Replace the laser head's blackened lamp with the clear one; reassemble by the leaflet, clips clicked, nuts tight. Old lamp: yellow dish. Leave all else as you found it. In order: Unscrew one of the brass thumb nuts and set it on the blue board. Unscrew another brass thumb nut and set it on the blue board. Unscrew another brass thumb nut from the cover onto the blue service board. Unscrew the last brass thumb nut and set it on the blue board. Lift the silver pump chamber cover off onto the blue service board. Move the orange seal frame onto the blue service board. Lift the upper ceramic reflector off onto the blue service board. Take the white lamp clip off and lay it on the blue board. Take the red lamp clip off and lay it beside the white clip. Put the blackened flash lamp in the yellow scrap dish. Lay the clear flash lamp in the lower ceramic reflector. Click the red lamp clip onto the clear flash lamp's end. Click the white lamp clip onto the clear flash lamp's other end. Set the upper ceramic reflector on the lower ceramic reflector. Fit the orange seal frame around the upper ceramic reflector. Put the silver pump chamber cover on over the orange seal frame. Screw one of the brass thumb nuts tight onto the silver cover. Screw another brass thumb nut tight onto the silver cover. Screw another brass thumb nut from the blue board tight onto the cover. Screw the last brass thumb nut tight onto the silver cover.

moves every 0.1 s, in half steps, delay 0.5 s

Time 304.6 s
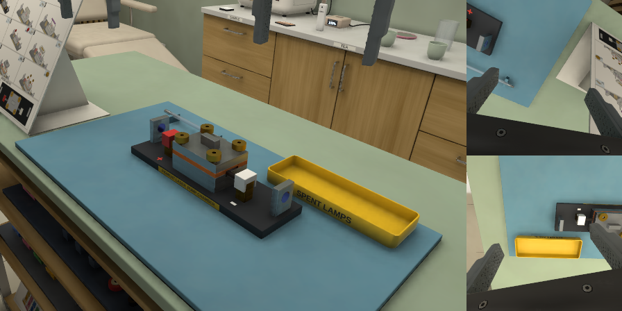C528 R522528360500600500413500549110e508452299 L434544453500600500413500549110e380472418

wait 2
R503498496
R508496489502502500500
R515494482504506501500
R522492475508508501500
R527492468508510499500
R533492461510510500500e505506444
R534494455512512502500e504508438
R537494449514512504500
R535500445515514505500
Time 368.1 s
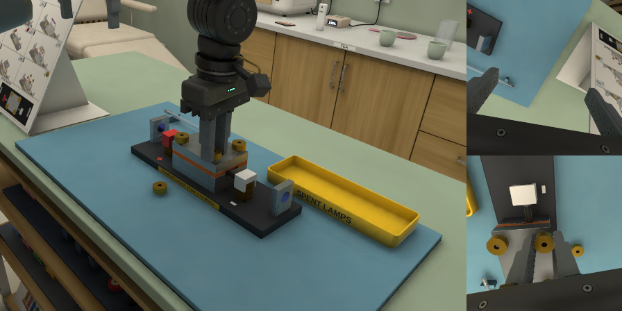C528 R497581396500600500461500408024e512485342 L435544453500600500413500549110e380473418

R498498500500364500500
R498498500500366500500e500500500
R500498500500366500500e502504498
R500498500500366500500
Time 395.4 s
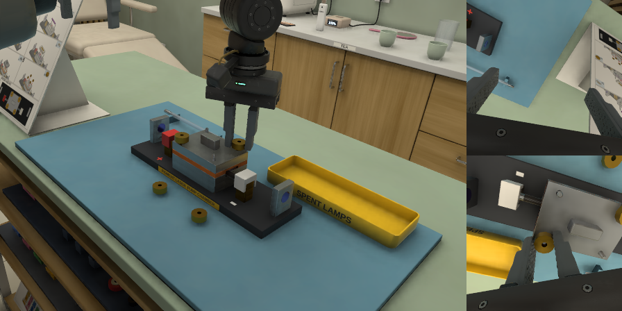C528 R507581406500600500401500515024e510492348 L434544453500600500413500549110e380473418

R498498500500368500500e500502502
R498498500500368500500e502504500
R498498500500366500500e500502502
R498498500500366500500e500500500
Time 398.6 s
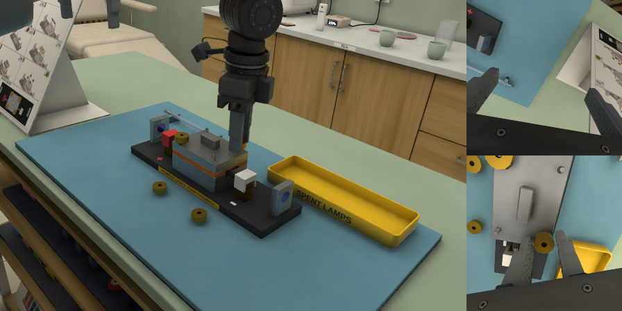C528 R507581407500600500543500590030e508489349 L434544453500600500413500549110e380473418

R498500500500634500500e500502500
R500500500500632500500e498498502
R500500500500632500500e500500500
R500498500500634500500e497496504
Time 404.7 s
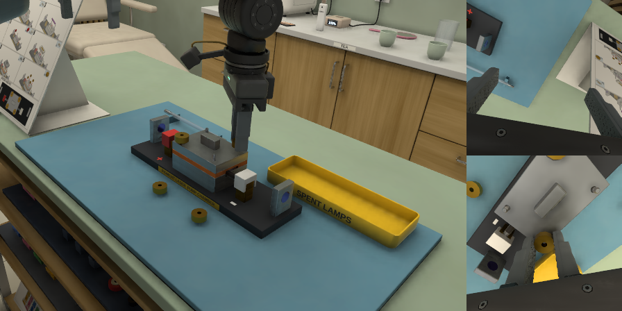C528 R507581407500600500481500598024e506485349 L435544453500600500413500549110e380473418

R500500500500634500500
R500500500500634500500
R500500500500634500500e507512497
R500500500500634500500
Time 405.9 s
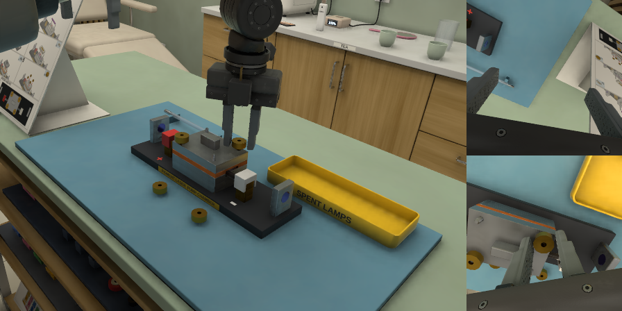C528 R507581407500600500590500457030e511494348 L434544453500600500413500549110e380473418

hold
R500500500500500500500
R498500500
hold
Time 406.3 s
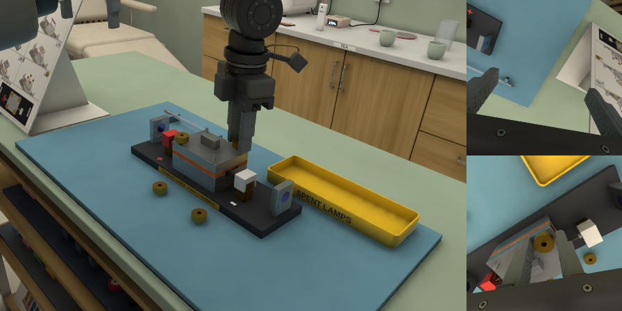C528 R507581406500600500536500407030e511493348 L434544453500600500413500549110e380472418

hold
hold
R500500500500498500488
R500500500500488500500
R500500500500452500500
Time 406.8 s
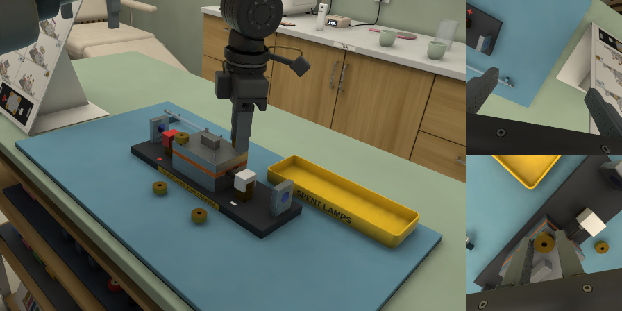C528 R507581407500600500519500402030e511494348 L434544453500600500413500549110e380472418

R500498500500412500500
R500498500500384500500e487472504
R500498500500376500500
R500496500500374500500
R500496500500374500490e496488499
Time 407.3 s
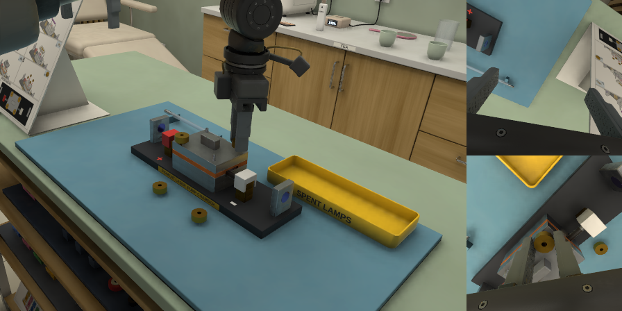C528 R507581406500600500524500403024e511494348 L434544453500600500413500549110e380472418

R500496500500374500500e500496498
R500496500500374500500
R500494500500374500500e500500498
R500494500502374500500
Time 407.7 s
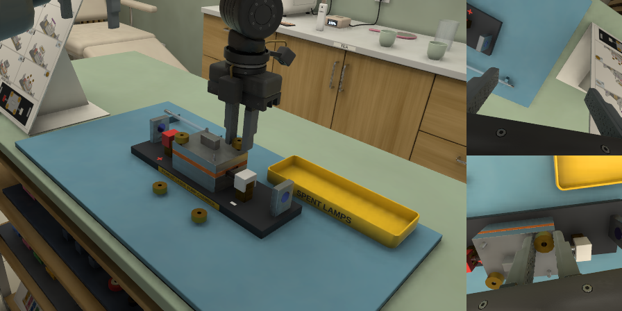C528 R507581406500600500590500456024e508489348 L434544453500600500413500549110e380473418

R498494500502374500500e503500496
R498494500500374500500
R498494500500374500500
R498492500500380500500
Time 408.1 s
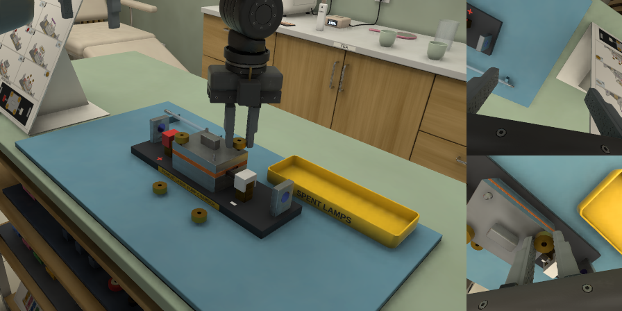C528 R507581406500600500596500527024e508488349 L435544453500600500413500549110e380472418

R498494500500420500500
R500498500500464500500
hold
hold
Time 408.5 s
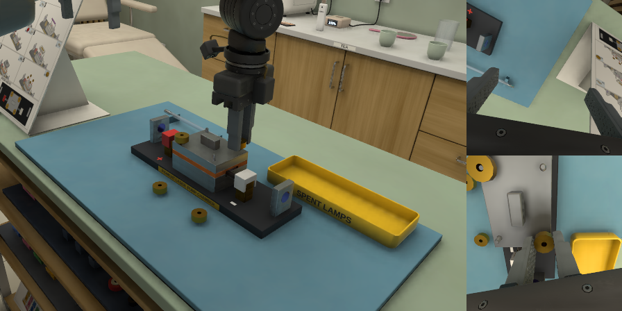C528 R507581406500600500534500594024e508487349 L435544453500600500413500549110e381473418

hold
R498492500
R498482500500508500500
R500472500500546500500
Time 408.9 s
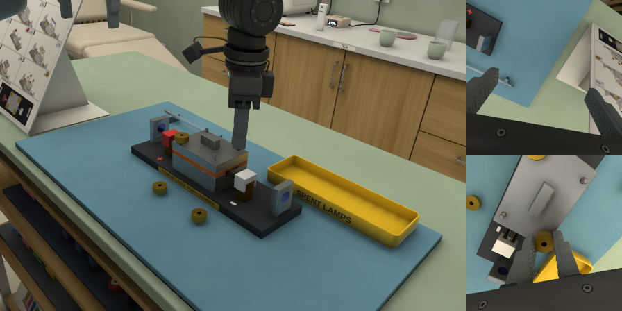C528 R507580407500600500499500600024e506485349 L434544453500600500413500549110e381473418

R495466495500592500500
R471468477500620500500
R444478457500626500500
R424498441500624500500
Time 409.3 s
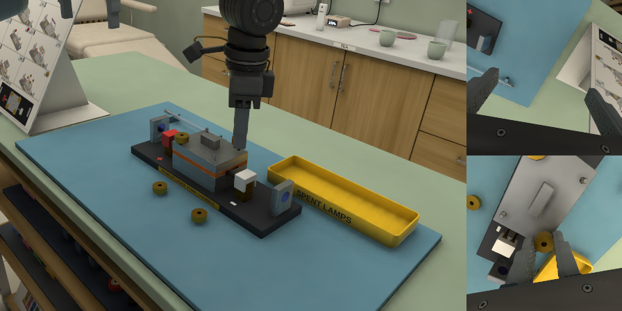C528 R507578407500600500501500600024e506484349 L434544453500600500413500549110e380473418

R421520437500622500500
R424548441498622502500
R433568449500624502500e518550499
R451584462500628502500e506542511
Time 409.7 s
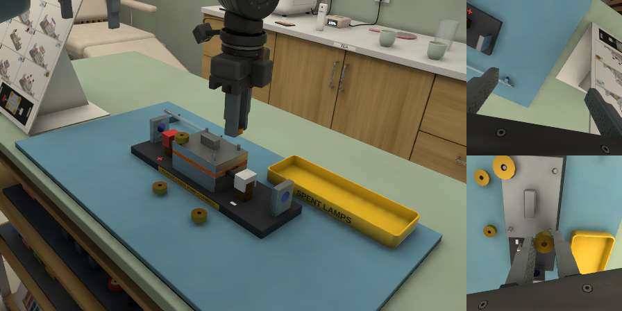C528 R504573404500600500556500583024e508484346 L435544453500600500413500549110e380473418

R469586477500626500500e504544515
R486566488500604502500e504544511
R495540495500574500500
R500516500500538500500
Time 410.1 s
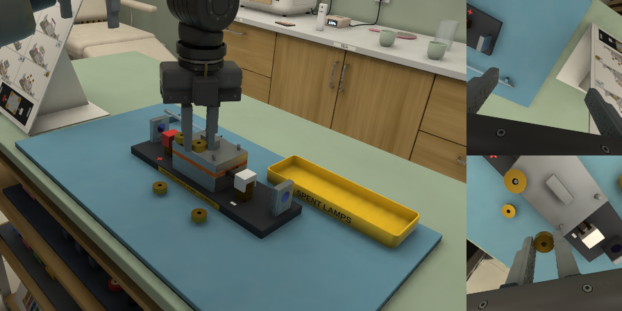C528 R490578392500600500599500515024e514488340 L434544452500600500413500549110e381473418

R500508500500514500500
hold
hold
R498500500500500500500
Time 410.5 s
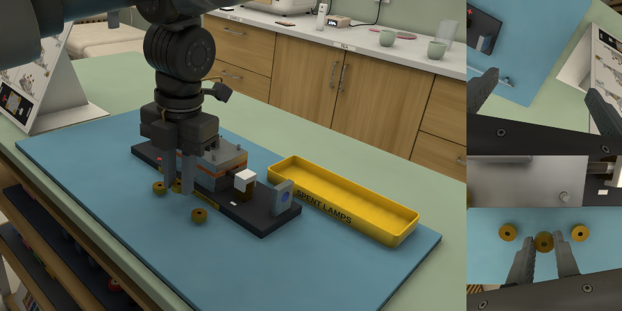C528 R484593388500600500582500443024e515498343 L434544453500600500413500549110e380473418

hold
hold
R500508500
R500516500
R500520500
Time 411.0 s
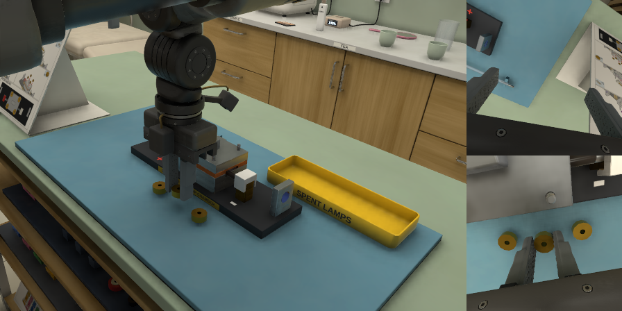C528 R484595388500600500575500434024e516500343 L435544453500600500413500549110e380473418

R500518500
R500512500
R498508500
hold
hold
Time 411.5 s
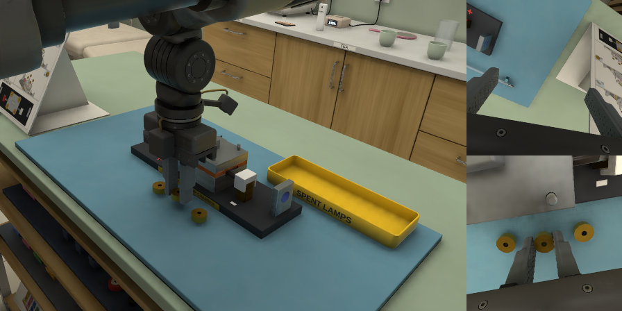C528 R484597388500600500575500434024e516502343 L434544453500600500413500549110e380473418

hold
R500500498500500500510
R500500498500500500508
hold
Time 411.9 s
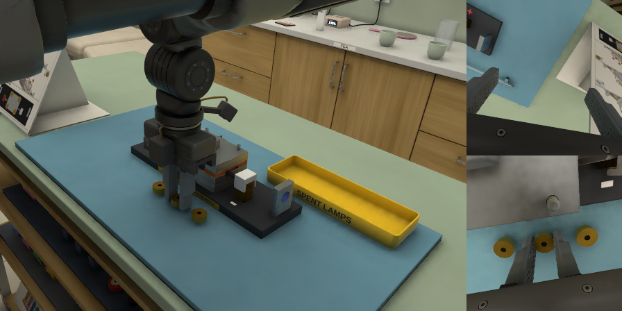C528 R484599388500600500575500434024e516503344 L434544453500600500413500549110e380473418

hold
R500494500
R500484500
R500472500500526500500
R500464500500570500500
R500456502500606500500e497472495
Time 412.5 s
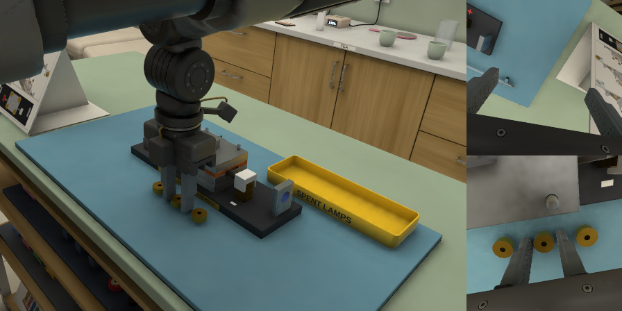C528 R484599388500600500575500434032e516503344 L434544453500600500413500549110e380473418

R499450506500620500500e492456497
R498446510500622500500e488454500
R497446518500622500500e483450503
R498448528500622500500e480458511
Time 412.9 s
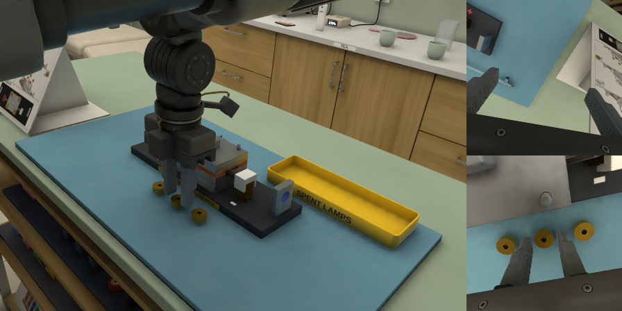C528 R484596388500600500568500427032e516502343 L434544453500600500413500549110e380473418

R498452538498624500500e474464520
R499458544498626500500e472470524
R498466550500624500500e469476529
R497472554500624500500e464476533
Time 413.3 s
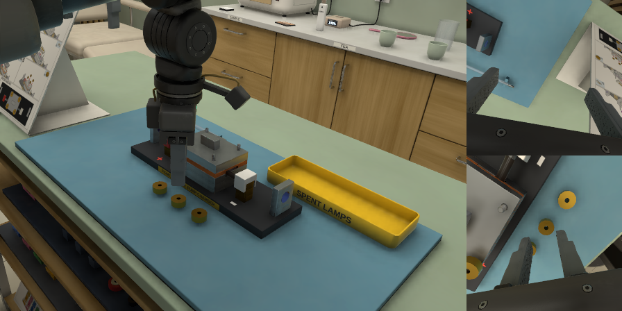C528 R484586389500600500495500400032e515495342 L434544453500600500413500549110e380473418

R495480556500622500500e466490535
R497488554500624500500e472508536
R497500546500624500500e479514531
R499512530500608500500e482508523
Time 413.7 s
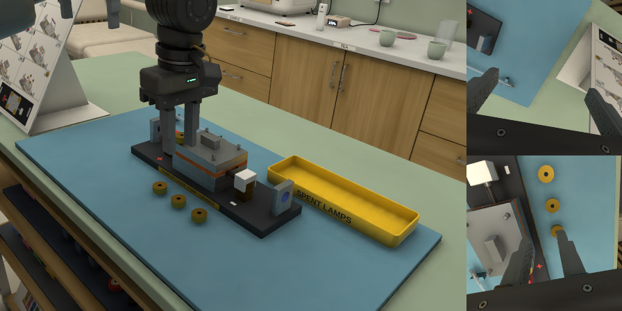C528 R484576398500600500417500445032e509486347 L434544453500600500413500549110e380473418

R500518514500582500500e492510513
R499514504502550498500
R500508498
R500504498500506500500
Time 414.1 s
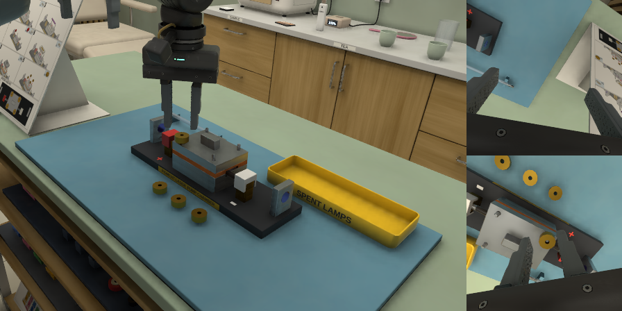C528 R483573407500600500401500514032e504486352 L434544453500600500413500549110e380473418

hold
R500502500500500500500
hold
hold
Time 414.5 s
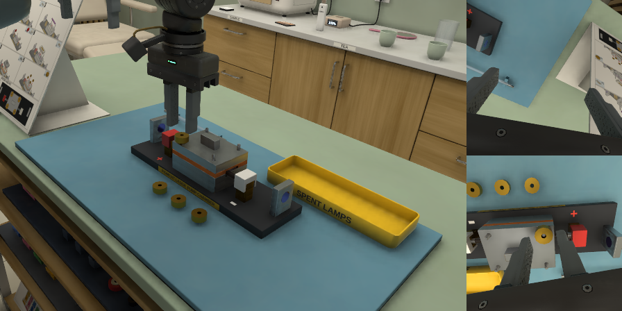C528 R483576410500600500420500560032e502488355 L434544453500600500413500549110e380473418

R500508500500498500500
R500518500500496500500
R500522502
R500518502
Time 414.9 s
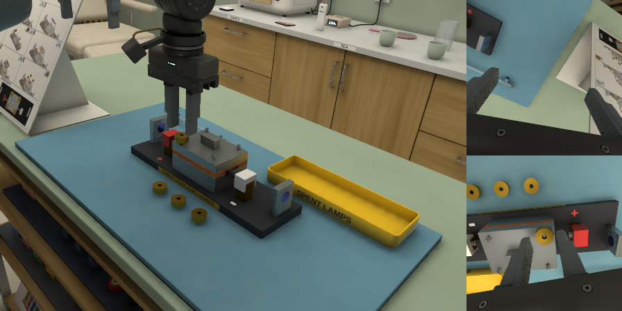C528 R483577410500600500420500560032e502488355 L434544453500600500413500549110e380473418

R498514500
R498510498
hold
hold
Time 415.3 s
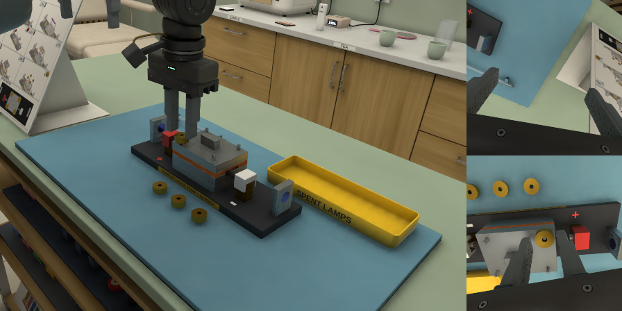C528 R483579410500600500419500559032e502490355 L434544453500600500413500549110e380473418

hold
R500498500500498500486
R500498500500488500500
R500500500500450500500
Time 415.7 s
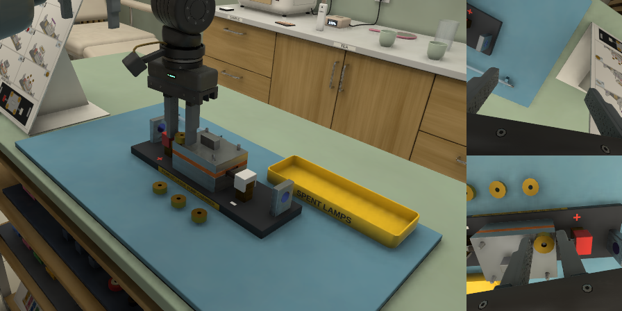C528 R483582410500600500419500559032e503492356 L434544453500600500413500549110e380473418

R500500500500406500500e492480501
R498500500500376500500
R498500500500368500500e486470502
R498500500500366500490
R498500500500366500500
R500500500500366500500e494490501
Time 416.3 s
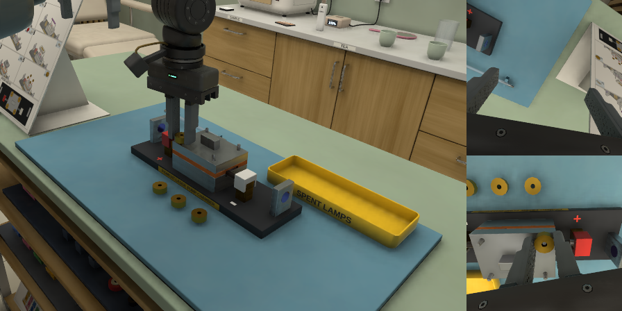C528 R483581410500600500413500549024e503491356 L434544453500600500413500549110e380473418

R498500500500366500500e498498500
R500500500500366500500
R498500500500364500500e502504500
R498500500500366500500
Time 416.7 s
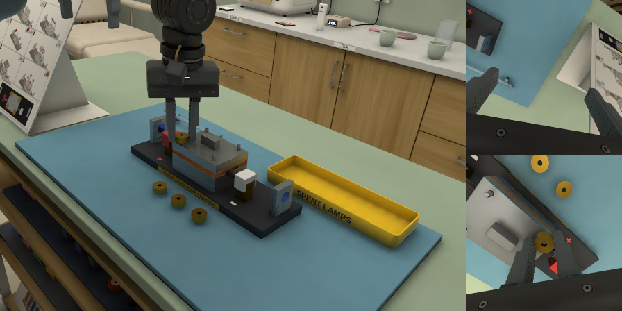C528 R483581410500600500406500467024e500486356 L435544453500600500413500549110e380473418

R498500500500366500500e504506501
R498500500500368500500
R498500500500366500500e502502498
R498500500500364500500e500502500
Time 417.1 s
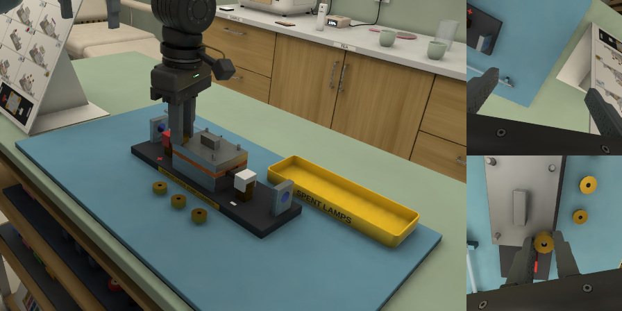C528 R483581410500600500467500406024e499484356 L435544453500600500413500549110e381473418

R498500500500366500500e502502498
R498500500500366500500e500498500
R500500500500366500500e500498500
R500500500500366500500e502504500
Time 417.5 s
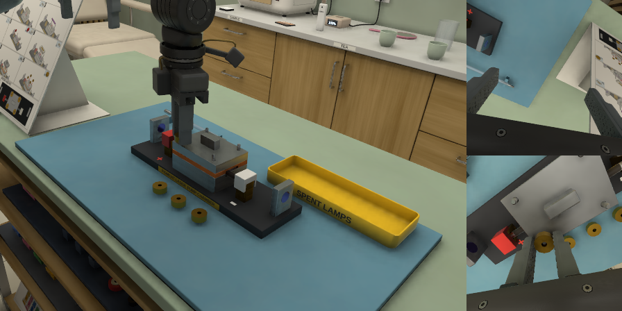C528 R483581410500600500562500421024e499484357 L435544453500600500413500549110e380473418

R500500500500366500500
R500500500500366500500e502504500
R498500500500366500500
R498500500500366500500e502504500
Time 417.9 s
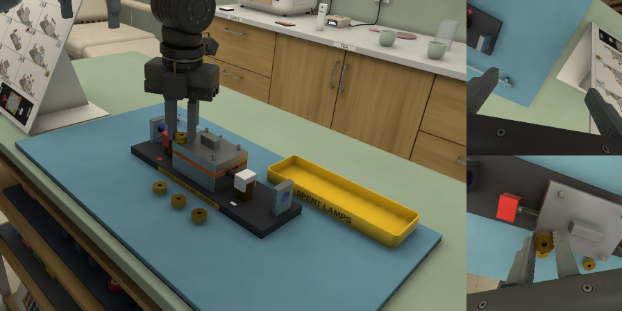C528 R483581410500600500599500488024e499484356 L435544453500600500413500549110e380472418

R498500500500366500500
R498500500500366500500
R500500500500374500500
R500500500500416500500
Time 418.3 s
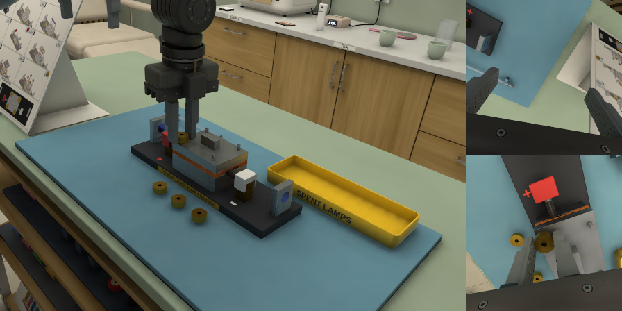C528 R483581410500600500563500578024e499484356 L434544453500600500413500549110e380472418

R500500500500462500500
hold
hold
R500500500500502500510
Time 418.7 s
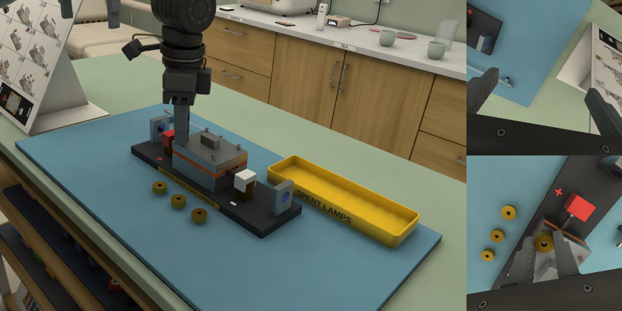C528 R483581410500600500489500599024e498483357 L435544453500600500413500549110e380472418

R500500500500512500506
R500500500500552500500
R500500500500594500500
R500500500500622500500
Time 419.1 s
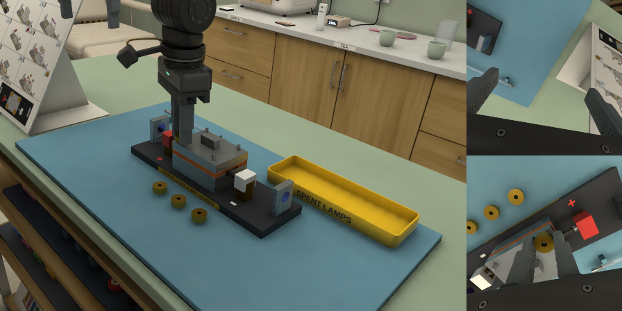C528 R483581410500600500454500589024e497481357 L435544453500600500413500549110e380472418

R500500500500630500500
R498500500500632500500
R498500500500634500500
R500500500500632500500
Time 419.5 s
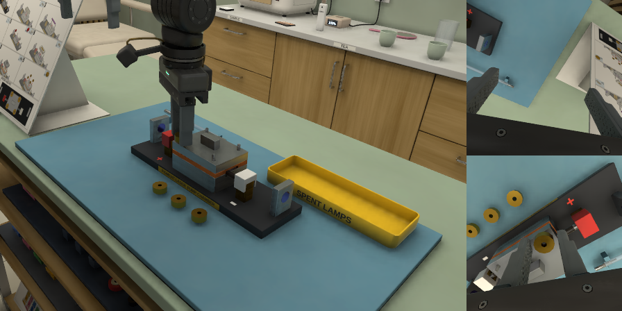C528 R483581410500600500473500596030e498483357 L434544453500600500413500549110e380472418

R500500500500634500500
R500500500500632500500e506516499
R500500498498634500500e500502500
R500498500498632500500e498498502
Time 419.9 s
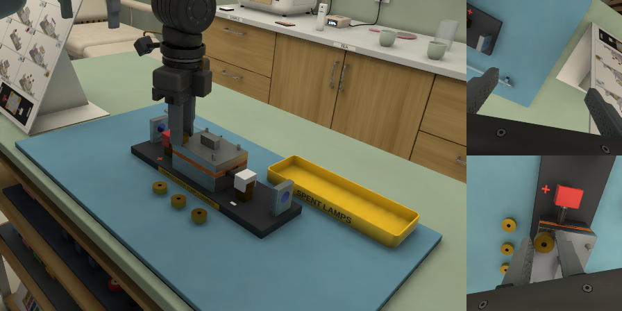C528 R483581410500600500556500583030e501488356 L434544453500600500413500549110e380472418

R500498500500632500500e498496502
R498500500500634500500
R500500498500632498500e500498498
R500500500500634500500
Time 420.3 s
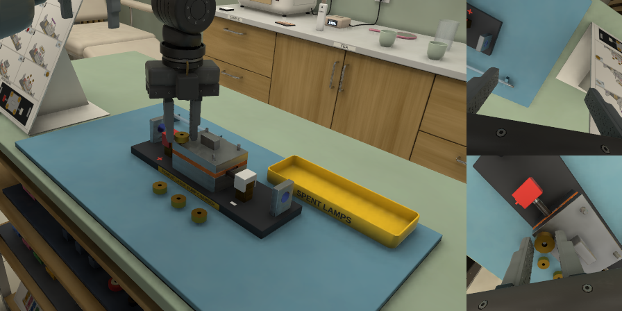C528 R483582410500600500600500509030e503492356 L435544453500600500413500549110e380473418

R500500500500634500500e496492501
R500500500500632500500
R498498500500632500500e496492501
R498500500500632500500
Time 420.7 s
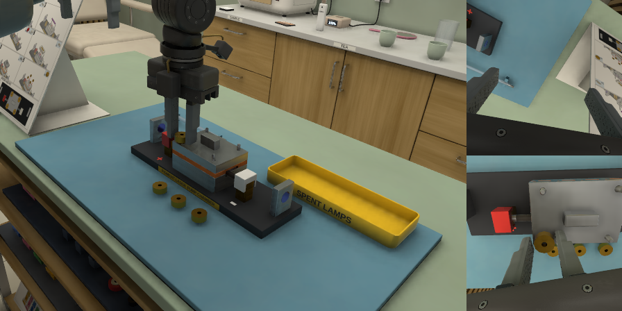C528 R483581410500600500570500428030e503492356 L434544453500600500413500549110e380473418

R500500500500634500500e496492501
R500500500500634500500
R500498500500634500500e498494500
R500500500500632502500e502502498
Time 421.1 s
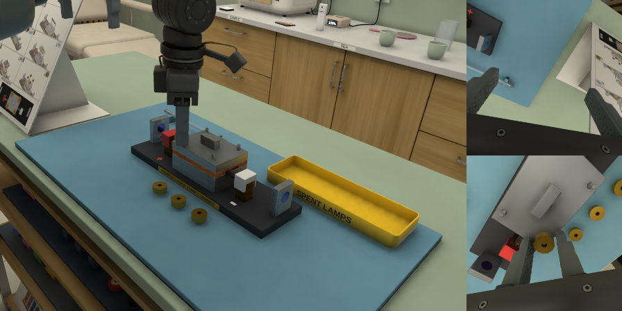C528 R483581410500600500499500400030e503492356 L435544453500600500413500549110e380473418

R500500500500632500500e498496500
R500500500500634500500e500500500
R498500500500624500500
R500500500500582500500
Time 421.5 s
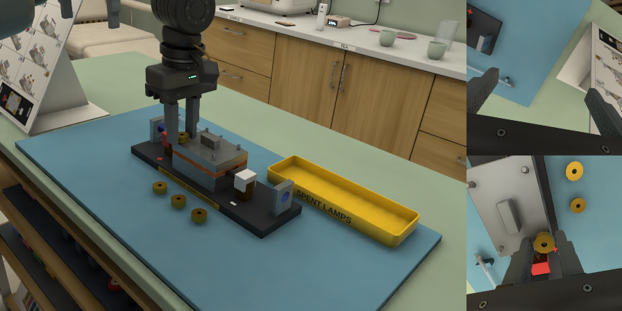C528 R483581410500600500416500447030e503492356 L434544453500600500413500549110e380473418

R500500498500538500500
hold
hold
hold
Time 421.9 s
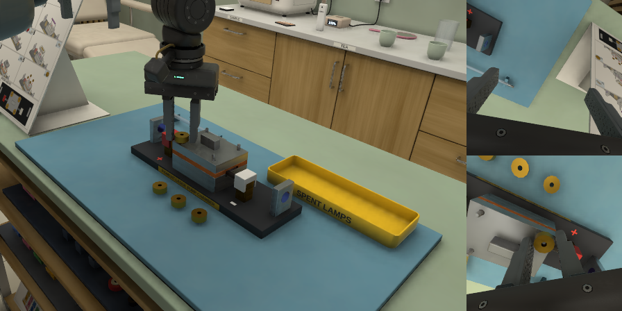C528 R483581410500600500402500522030e503492356 L434544453500600500413500549110e380473418

R498500500500496500488
R500500500500486500500
R500500500500448500500
R500500500500406500500e492478501
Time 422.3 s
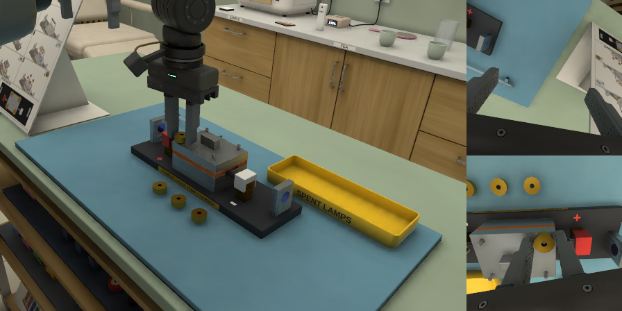C528 R483581410500600500417500556030e504493356 L435544453500600500413500549110e380473418

R500500500500378500500
R500500500500370500500
R500500500500368500500e486472502
R498500500500368500490
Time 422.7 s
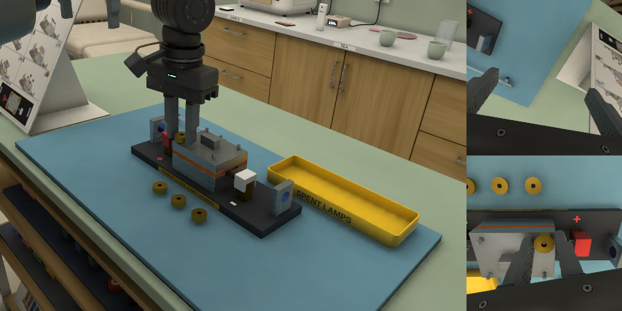C528 R483581410500600500411500545024e503493356 L434544453500600500413500549110e380473418

R498500500500366500500
R498500500500366500500e491488503
R498500500500366500500
R498500500500368500500e498500502
